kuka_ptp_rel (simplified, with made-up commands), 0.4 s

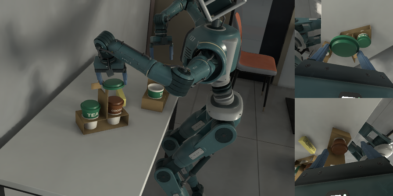R joints 123 60 -118 136 -61 69 123, 274 -159 188, -18 26 -95, -83 -55 1, 102. L joints 119 77 -103 92 121 -103 -62, 397 389 280, -8 -39 -92, 99 10 -13, 89. Torso joints 334. Base. Camera 75 1613 900, 13 -87 -48, -98 -19 9

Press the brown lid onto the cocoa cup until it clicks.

R: PTP_REL {A1 0.82, A2 2.24, A3 0.16, A4 -0.25, A5 0.69, A6 2.14, A7 -1.67}
L: PTP_REL {A1 -2.52, A2 0.53, A3 -0.60, A4 15.54, A5 5.21, A6 9.72, A7 0.15}
L: GRIP(87.3)
